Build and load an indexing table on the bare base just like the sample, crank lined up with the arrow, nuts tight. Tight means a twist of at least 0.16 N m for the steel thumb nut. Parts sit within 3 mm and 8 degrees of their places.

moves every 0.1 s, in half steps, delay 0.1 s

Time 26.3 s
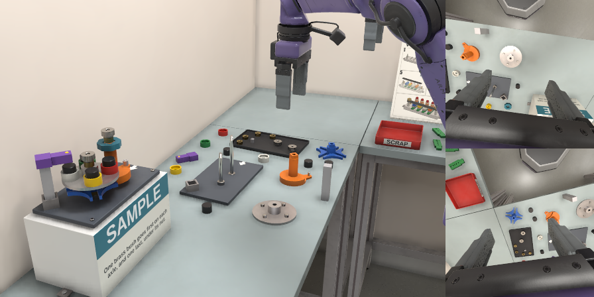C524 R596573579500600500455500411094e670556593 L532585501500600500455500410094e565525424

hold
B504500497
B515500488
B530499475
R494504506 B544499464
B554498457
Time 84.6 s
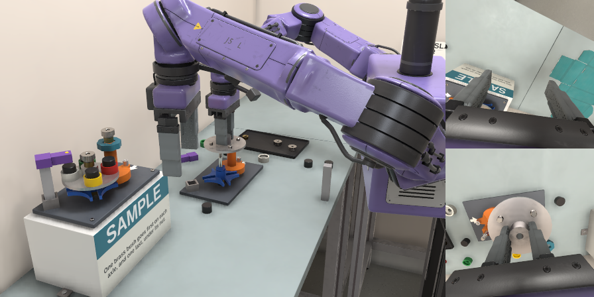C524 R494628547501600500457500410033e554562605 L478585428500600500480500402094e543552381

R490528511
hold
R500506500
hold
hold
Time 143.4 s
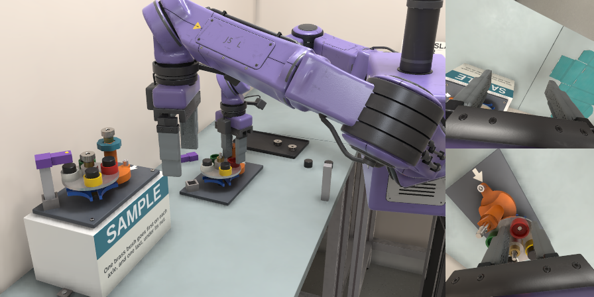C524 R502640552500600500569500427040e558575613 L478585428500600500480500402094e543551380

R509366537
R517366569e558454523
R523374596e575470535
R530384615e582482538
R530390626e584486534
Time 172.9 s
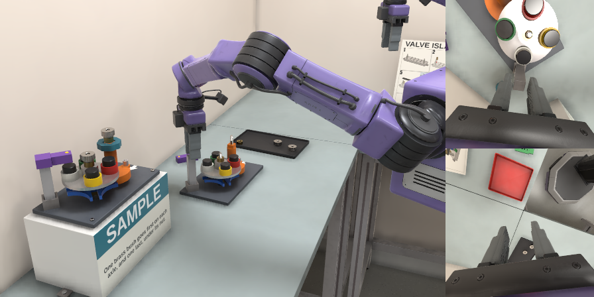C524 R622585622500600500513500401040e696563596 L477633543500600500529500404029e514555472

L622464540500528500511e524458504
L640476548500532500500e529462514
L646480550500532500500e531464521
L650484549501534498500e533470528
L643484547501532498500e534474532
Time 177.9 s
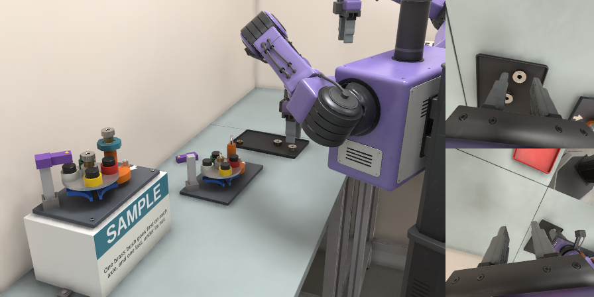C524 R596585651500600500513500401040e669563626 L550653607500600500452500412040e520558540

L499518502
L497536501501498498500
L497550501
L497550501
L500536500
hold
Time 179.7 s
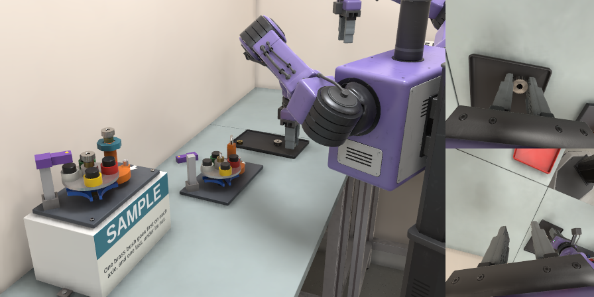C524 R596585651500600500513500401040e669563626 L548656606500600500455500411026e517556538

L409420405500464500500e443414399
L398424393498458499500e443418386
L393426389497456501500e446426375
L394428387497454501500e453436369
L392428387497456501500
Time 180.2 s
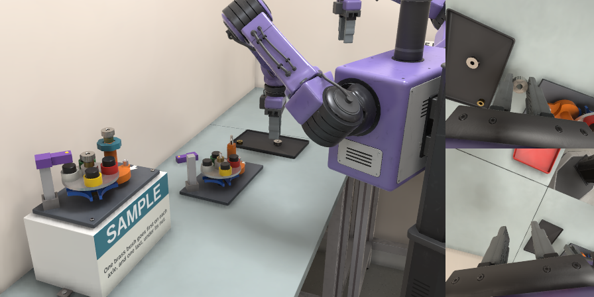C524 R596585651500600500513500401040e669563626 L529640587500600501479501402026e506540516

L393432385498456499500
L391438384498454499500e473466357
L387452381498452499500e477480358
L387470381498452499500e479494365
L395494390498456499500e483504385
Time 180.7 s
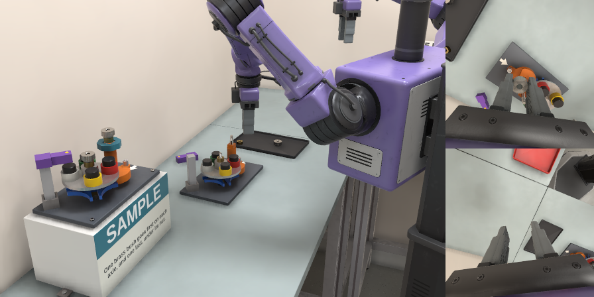C524 R596585651500600500513500401040e669563626 L508628564500600501511501401026e500534487

L409514405498462499500e485512411
L438532433497474501500e487514449
L464540461497484501500
L483532482
hold
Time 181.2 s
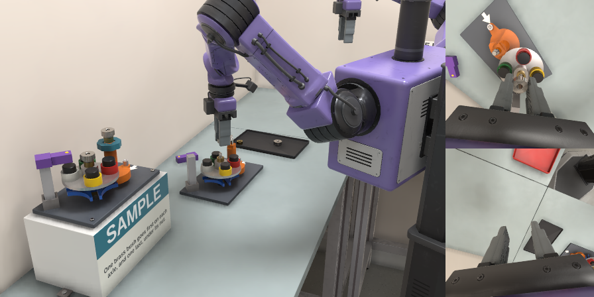C524 R596585651500600500513500401040e669563626 L493632549500600501531501405026e497536476

hold
hold
hold
L500500500
L500502500
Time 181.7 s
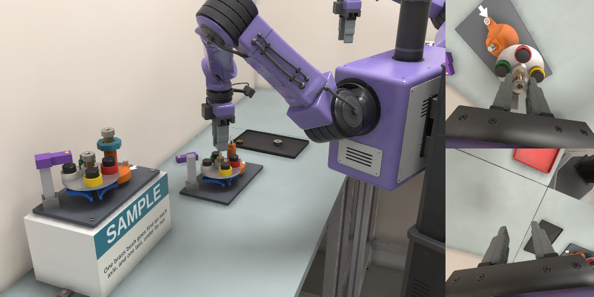C524 R596585651500600500513500401040e669563626 L493633549500600500532500405026e497536476

L500506500
L501510498
L501512498
L501514498
L500514500
L500514500
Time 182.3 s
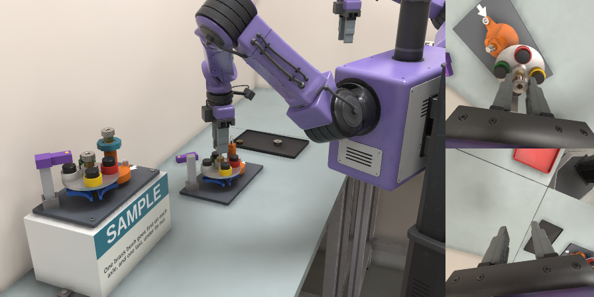C524 R596585651500600500513500401040e669563626 L493635548500600500532500405026e497536477

L500514500
L500512500
L500512500
L500510500
hold
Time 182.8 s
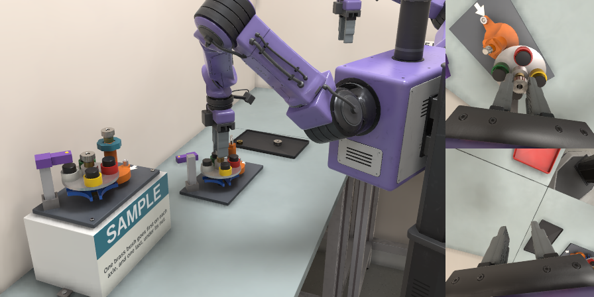C524 R596585651500600500513500401040e669563626 L493638549500600500532500405026e496537478

hold
hold
hold
L500500500
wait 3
L500500500500500500510
L500500500500500500508
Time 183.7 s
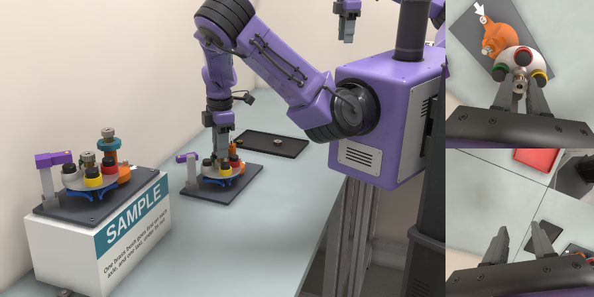C524 R596585651500600500513500401040e669563626 L493638549500600500532500405035e496537478

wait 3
L498502499
hold
hold
L498502499498500499483
L500500500
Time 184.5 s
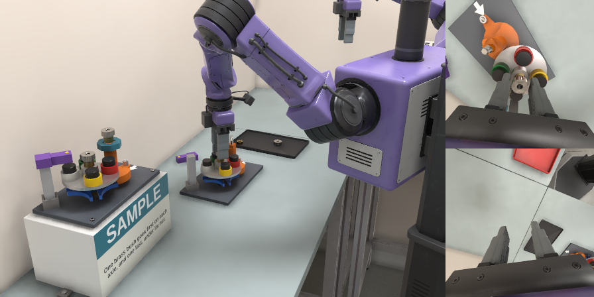C524 R596585651500600500513500401040e669563626 L492639549500600500532500405031e496537479

L500500500
L500500500500500500500
L500500500500518500500
L500500500500560500500e478526484
L500500500500602500500
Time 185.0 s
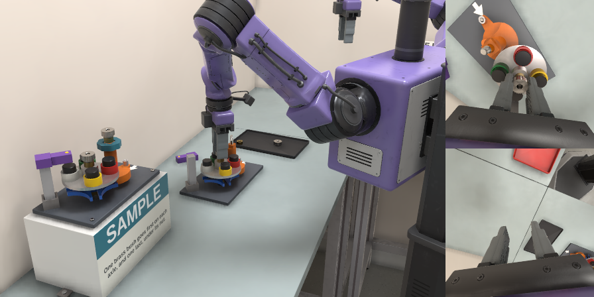C524 R596585651500600500513500401040e669563626 L492639548500600500522500403026e495538478

L500500500500632500500e459554470
L500500500500644500500
L500500500500648500500e463560473
L500500500500650500500
L500500500500650500500e470556477
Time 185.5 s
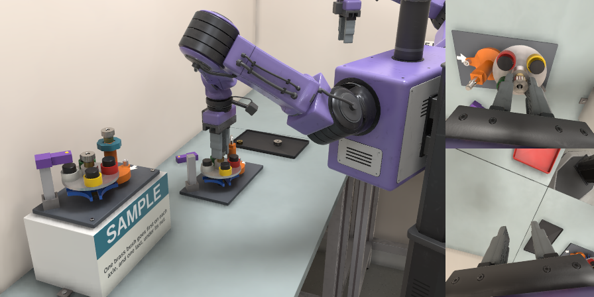C524 R596585651500600500513500401040e669563626 L493639549500600500433500426026e488549472

L500500500500650500500
L500500500500650500500e478550484
L501500498500650500500
L499500497500650500500
L499500497500650500500e486538491
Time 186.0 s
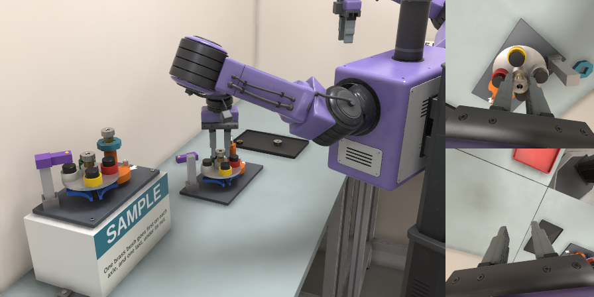C524 R596585651500600500513500401040e669563626 L493639549500600500402500519026e483558469

L498500499500650500500
L498500499500650500500e487538494
L498500499500650500500
L498500499500650500500
L498500499500650500500e491532495
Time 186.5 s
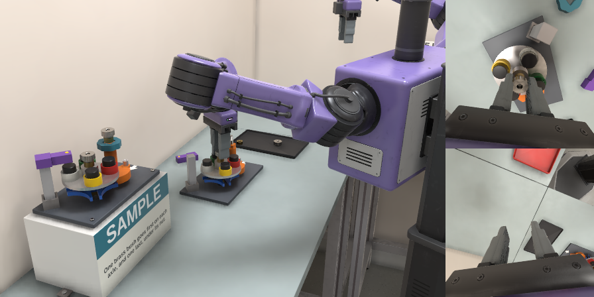C524 R596585651500600500513500401040e669563626 L493639549500600500467500594026e481565468

L498500499500650500500
L498500499500650500500
L498500499500650500500
L498500499500650500500e494526498
L498500499500650500500
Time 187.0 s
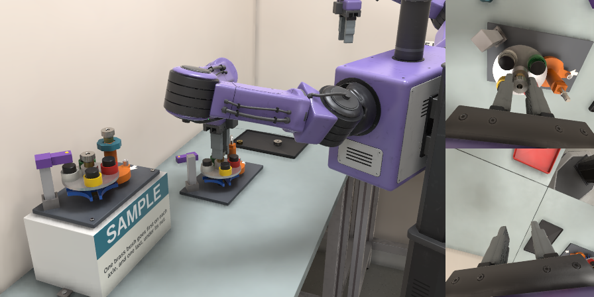C524 R596585651500600500513500401040e669563626 L493639548500600500564500577026e480570467

L497500501500650500500
L497500501500632500500
L497500501500590500500
L497500501500548500510
L499500502500518500508
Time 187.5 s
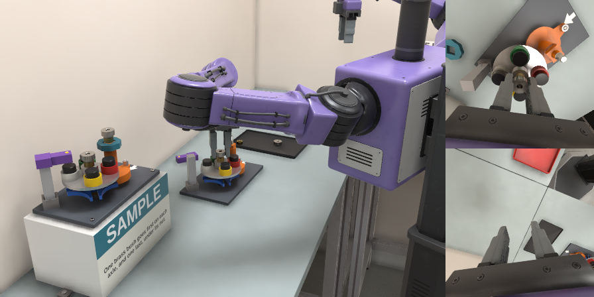C524 R596585651500600500513500401040e669563626 L493639548500600500600500509031e479573466

hold
hold
L503500499500484500500
L501500498500444500500
L500500500500404500500e502490501
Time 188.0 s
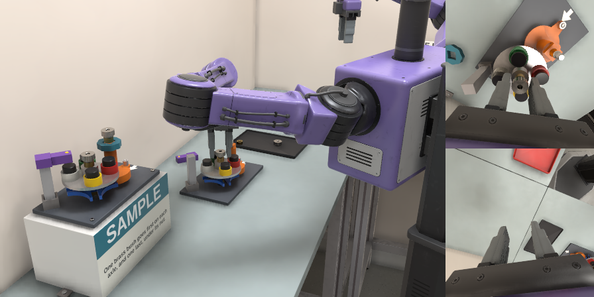C524 R596585651500600500513500401040e669563626 L493639549500600500599500515034e479573467

L500500500500374500500
L500500500500362500500
L500500500500360500500e504482501
L500500500500358500500
L500500500500358500500
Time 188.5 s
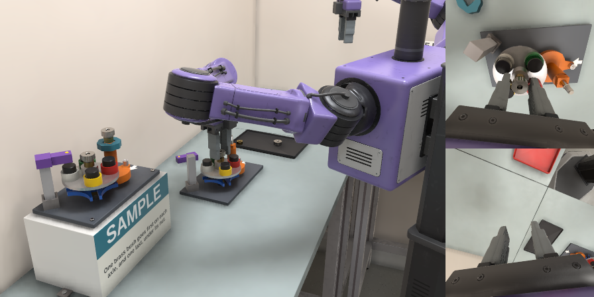C524 R596585651500600500513500401040e669563626 L493639549501600500549500587034e480569467

L500500500499358502500e505478504
L500500500499358502500
L500500500500358500500
L500500500500358500500e507474504
L501498498500358500500
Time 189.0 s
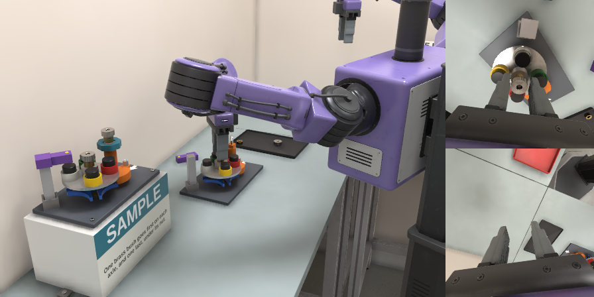C524 R596585651500600500513500401040e669563626 L492639549500600500455500589034e481564468

L501498498500358500500
L500498500500358500500e510468508
L500500500500358500500
L500500500500358500500
L500500500500358500500e515464511
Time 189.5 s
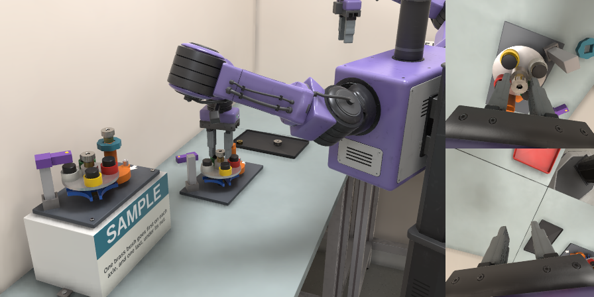C524 R596585651500600500513500401040e669563626 L493639549500600500401500512034e483558469

L500500500500360500500
L500500500500360500500
L500498500500358500500e522456516
L498498499500358500500
L498500499500358500500e525454519
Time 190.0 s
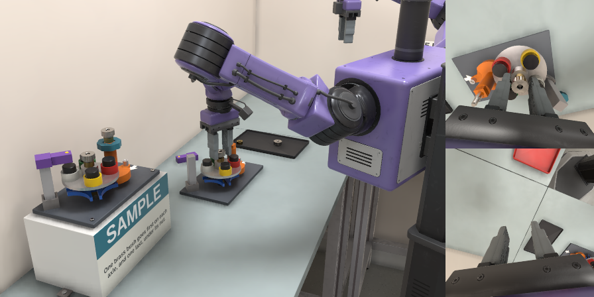C524 R596585651500600500513500401040e669563626 L493639549500600500434500425034e488549472

L498500499500358500500
L501500498500358500500e536448526
L501500498500358500500
L500498500500358500500e544446531
L500498500500358500500
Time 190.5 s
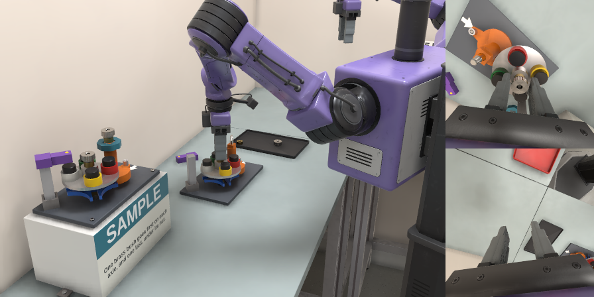C524 R596585651500600500513500401040e669563626 L493639548500600500526500403034e495538478

L500498500500374500500e544454533
L500500500500416500500
L500500500502456501483
L498500499
hold
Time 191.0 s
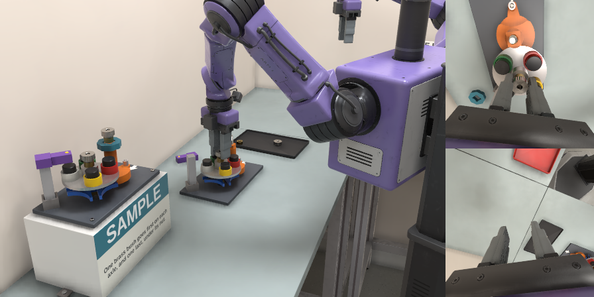C524 R596585651500600500513500401040e669563626 L493639549500600500574500433026e501533483

hold
hold
hold
L498500499500546500500
L498500499500592500500e465534472
L498500499500630500500
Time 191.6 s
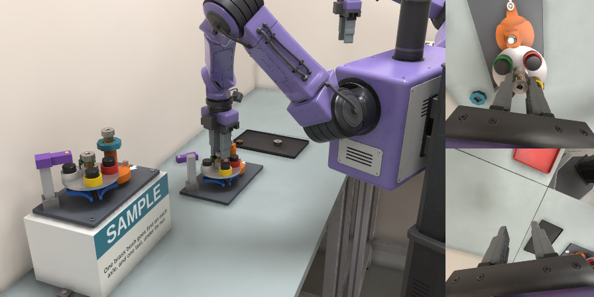C524 R596585651500600500513500401040e669563626 L493639549500600500560500420026e499534481

L498500499500644500500e448558460
L498500499500648500500
L498500499500648500500e455562464
L498500499500648500500
L498500499500648500500e465560472
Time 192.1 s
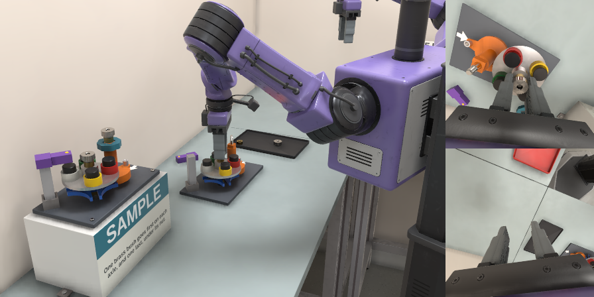C524 R596585651500600500513500401040e669563626 L493639548500600500465500406026e490546474

L500500500500650500500
L500500500501650498500
L500500500501650498500e476550484
L500500500500650500500
L498500499500650500500
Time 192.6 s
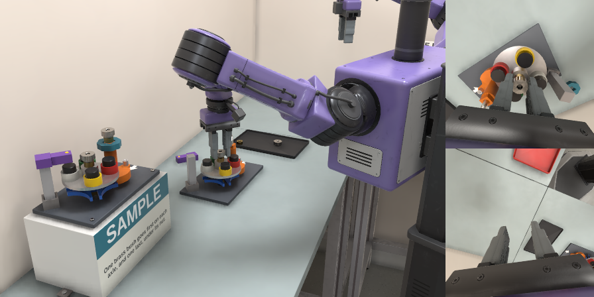C524 R596585651500600500513500401040e669563626 L493639548500600500402500482026e484556470

L498500499500650500500e483544486
L498500499500648500500
L500500500501648498500
L500500500501650498500
L500500500501650498500e490534492
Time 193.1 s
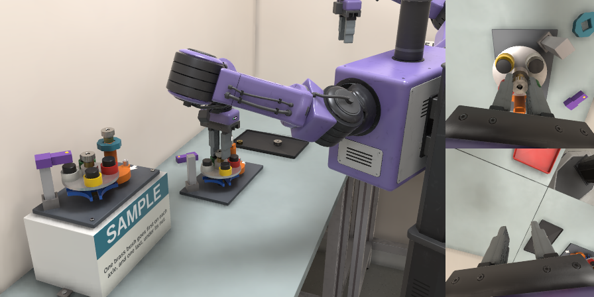C524 R596585651500600500513500401040e669563626 L493639548500600500434500575026e482563468

L500500500500650500500
L500500500500650500500
L500500500500650500500
L500500500500650500500e493530496
L500500500500650500500
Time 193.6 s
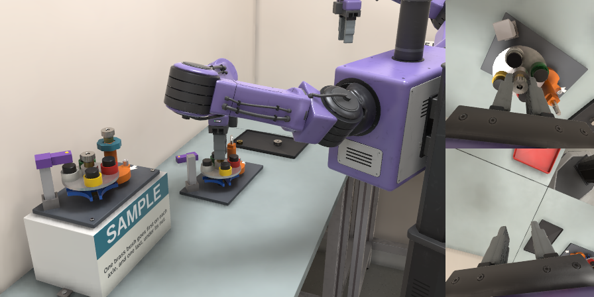C524 R596585651500600500513500401040e669563626 L493639548500600500531500595026e480568467

L500500500500650500500
L500500500500650500500
L500500500500642500500
L498500499500604500500
L498500499500560500510
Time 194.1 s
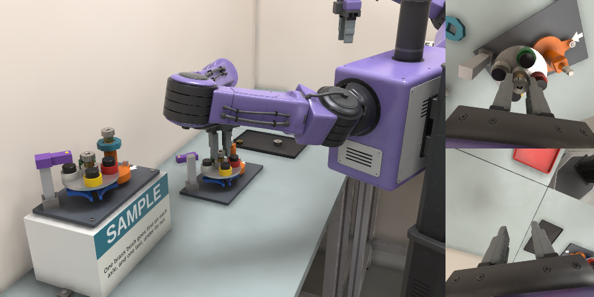C524 R596585651500600500513500401040e669563626 L493639548500600500596500528026e479573466

L498500499500524500507
hold
hold
L502500501500492500500
L502500501500456500500e499502502
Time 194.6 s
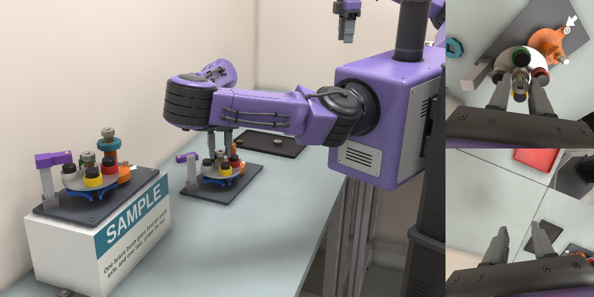C524 R596585651500600500513500401040e669563626 L492639548500600500598500519033e479573466

L502500501500414500500
L500500500500382500500
L500500500500366500500
L500500500500360500500e504480501
L501500498500358500500
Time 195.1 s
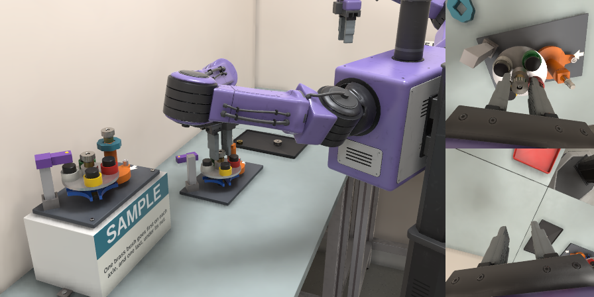C524 R596585651500600500513500401040e669563626 L492639549500600500561500579033e480570467

L501500498500358500500
L500498500500358500500
L500498500500358500500e505478504
L500498500500358500500
L500500500500358500500
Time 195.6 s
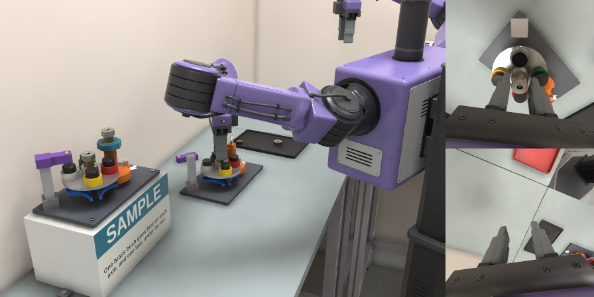C524 R596585651500600500513500401040e669563626 L493639548500600500459500591033e481566467

L500500500498358499500
L500500500500358500500e510470509
L500500500500358500500
L500500500500358500500
L500500500500358500500e512466508
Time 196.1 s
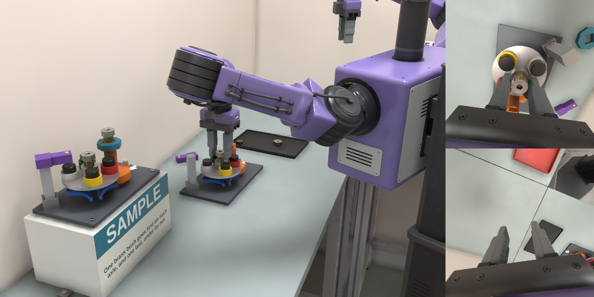C524 R596585651500600500513500401040e669563626 L493639549500600500403500526033e483559469

L500498500500358500500
L500500500500358500500
L498498499500360500500e518460514
L498500499500360500500
L499500497500358500500e524458516
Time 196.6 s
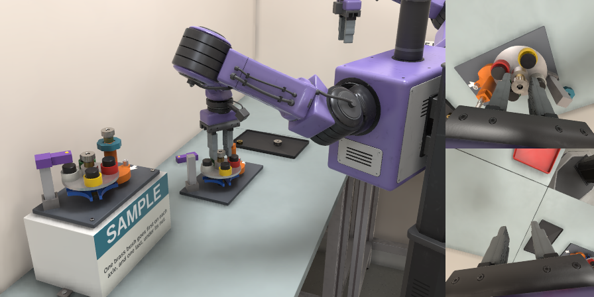C524 R596585651500600500513500401040e669563626 L493639549500600500424500435033e486551472

L501500498500358500500
L501500498500358500500e530450523
L500498500500358500500
L500498500500358500500e539448530
L500498500500358500500
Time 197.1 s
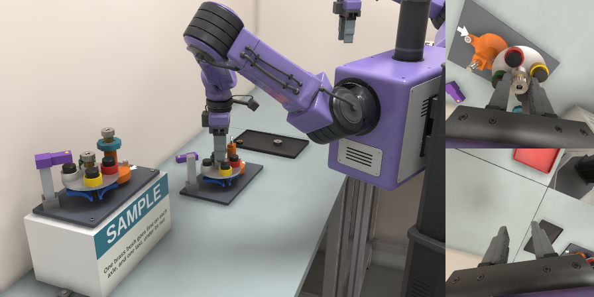C524 R596585651500600500513500401040e669563626 L493639548500600500512500401033e493541477

L500500500500358500500e547448536
L498500499500366500500
L498500499500402500500
L497498501502444501483
hold
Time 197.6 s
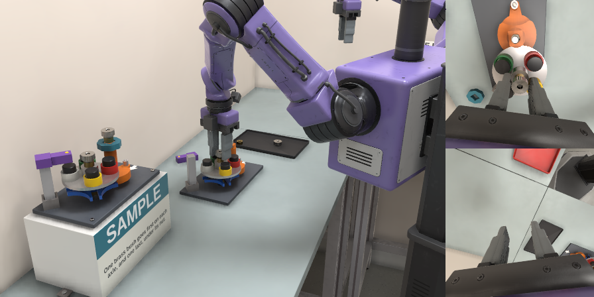C524 R596585651500600500513500401040e669563626 L493639548500600500580499439026e501532483

hold
hold
hold
hold
L500500500500544500500e478518482
L500500500500588500500
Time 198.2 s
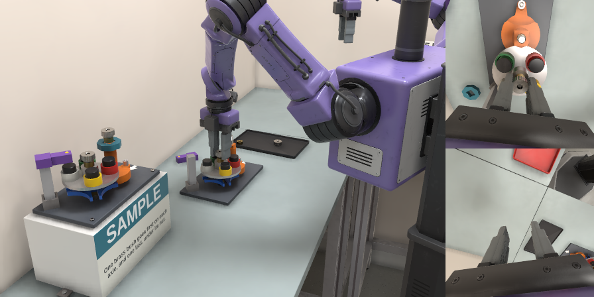C524 R596585651500600500513500401040e669563626 L493639548500600500581500441026e501532483

L500500500500622500500e450550460
L500500500500636500500
L500500500500640500500e452560461
L500500500500642500500
L500500500500640500500e460558468
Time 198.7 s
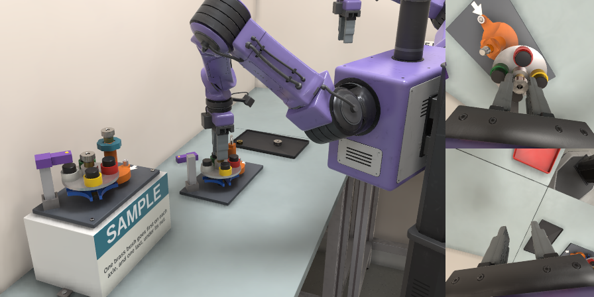C524 R596585651500600500513500401040e669563626 L492640548500600500511500401026e492542476

L500500500501640498500
L500500500501640498500
L500500500501642498500e471552478
L500500500500642500500
L500500500500642500500
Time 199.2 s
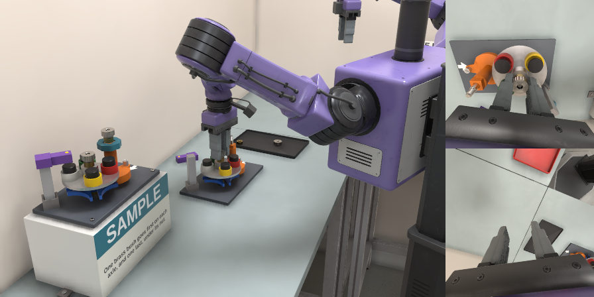C524 R596585651500600500513500401040e669563626 L493640549500600500424500435026e486553471

L500500500501640498500e480546483
L500500500501640498500
L499500497501640498500
L499500497500642500500e487538489
L498500499500642500500
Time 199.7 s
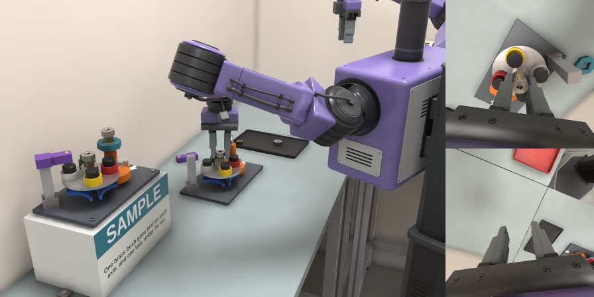C524 R596585651500600500513500401040e669563626 L493640549500600500406500535026e482560469

L498500499500642500500
L498500499500642500500e490534492
L498500499500642500500
L498500499500640500500
L498500499500640500500
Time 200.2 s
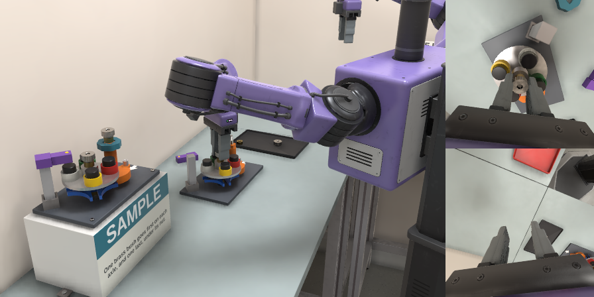C524 R596585651500600500513500401040e669563626 L493640549500600500468500595026e481567467

L498500499500640500500
L498500499500642500500e495524496
L498500499500642500500
L498500499500642500500
L498500499500642500500
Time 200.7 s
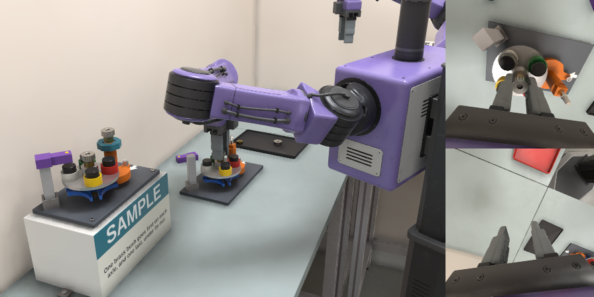C524 R596585651500600500513500401040e669563626 L493640548500600500567500574026e480571466

L498500499500634500500e496522499
L497500501500598500500
L497500501500556500510
L497500501500524500507
hold
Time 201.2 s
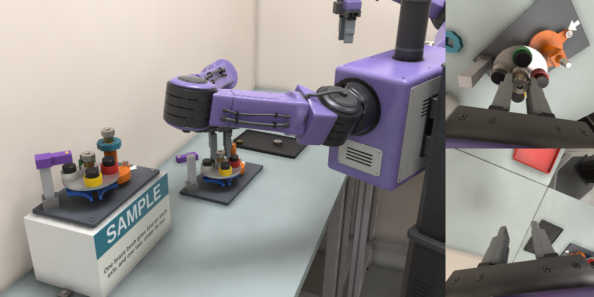C524 R596585651500600500513500401040e669563626 L492640548500600500598500522035e479574466

L502500501
L503500499500492500500
L503500499500454500500
L500500500500412500500
L500500500500378500500e503484503
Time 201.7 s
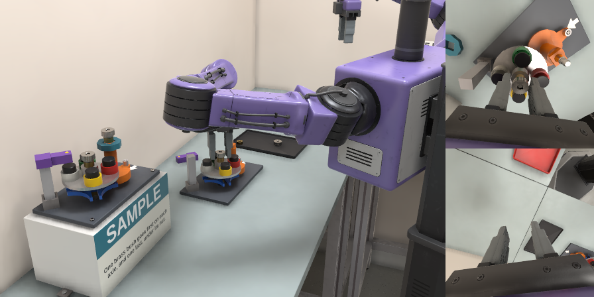C524 R596585651500600500513500401040e669563626 L492640548500600500595500531033e479573466

L500498500500362500500
L500500500500358500500
L500500500500356500500e504478506
L500500500500356500500
L500498500500354500500
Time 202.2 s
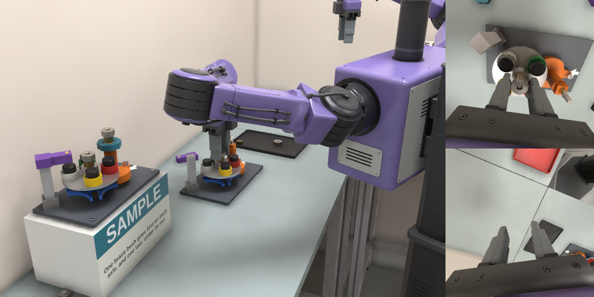C524 R596585651500600500513500401040e669563626 L492640549500600500531500595033e480569467

L500500500498354499500e506474508
L500500500498354499500
L500500500500356500500e506476506
L500498500500356500500
L501498498500356500500
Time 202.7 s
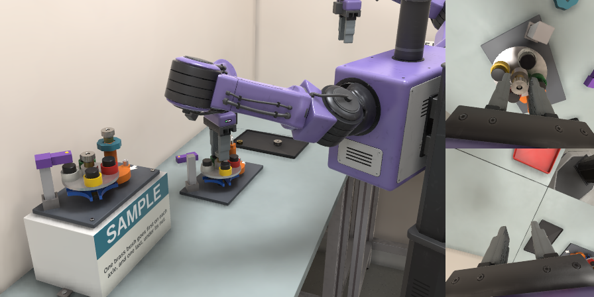C524 R596585651500600500513500401040e669563626 L492640549500600500437500577033e481563468

L501500498500354500500e510470508
L500500500500354500500
L500500500500354500500
L500500500500356500500e515462511
L500500500500356500500
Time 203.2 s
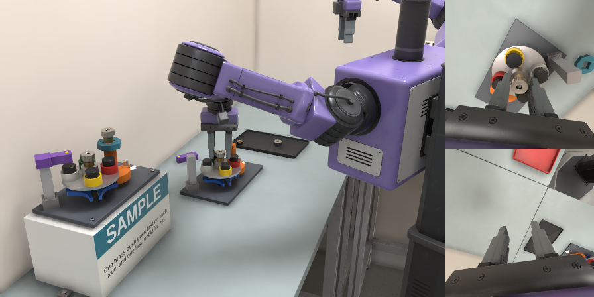C524 R596585651500600500513500401040e669563626 L492640549500600500401500488033e484556470

L500500500500356500500e518460514
L500498500500354500500
L500498500500354500500e525454519
L500498500500362500500
L500500500500400500500
